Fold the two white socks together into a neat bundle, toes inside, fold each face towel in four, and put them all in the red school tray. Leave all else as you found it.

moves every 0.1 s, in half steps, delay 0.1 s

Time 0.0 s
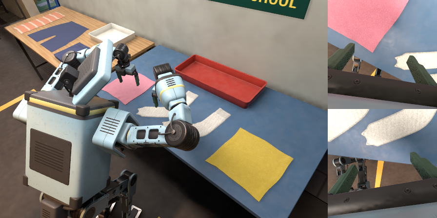C544 R482692444500600500591500459110e498655371 L424705519501600501591500459110e348663528

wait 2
R503500503502500501500
R507502504505498504500
R513504506505498507500e507520495
R519506508506496508500e507522495
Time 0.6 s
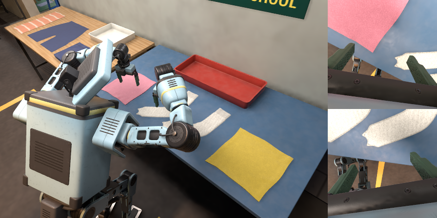C544 R484693445497600502592504460110e499658371 L424705519501600500591500459110e348663528

R522506511509496511500e512534495
R527510515512494513500e515544497
R531514519514492515500e516548500
R533520523514490515500e519556506
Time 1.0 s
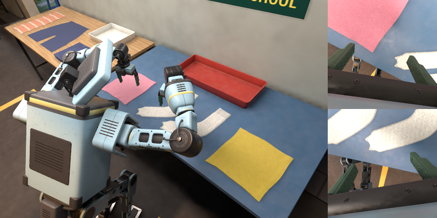C544 R490695448487599511592516466110e502667370 L424705519501600500591500459110e348663528

R533524529515488516500
R532528533515486516500e520560520
R531532540517482514500e522564530
R526538549517478514500
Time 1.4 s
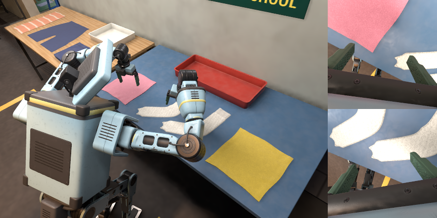C544 R497701455473594520593531479110e506681375 L424705519501600501591500459110e348663528

R521542558515476513500e521562549 Le498500499
R515546566515474510500e519556561
R507542575516472509500e515550566
R497544580513468506500e513542577
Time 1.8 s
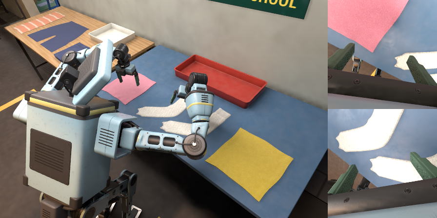C544 R501711470459588524591541502110e510694388 L424705519501600501591500459110e348663528

R489542586511466502500e509534587
R483538591511464499500e505524592
R476534593510462495500e500512595
R471528591509462489500e496500597
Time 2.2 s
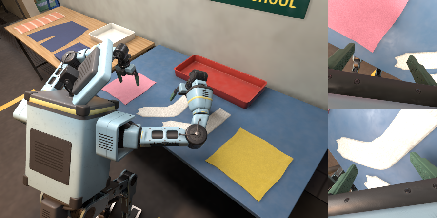C544 R497719489453586519586540531110e512700409 L424705519500600501591500459110e348663528

R468522589509462487500e492486596
R468516583506462484500e486478593
R470510577504462480500e480472591
R473504572504464477500e477464585
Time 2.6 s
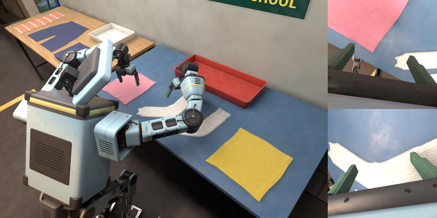C544 R491723508459591509577529557110e508696430 L424705519501600501591500459110e348663528

R477498567504466477500e474458573
R482492558504468474500e472458566
R487486552502472473500e470454559
R492484546501476474500e470454550
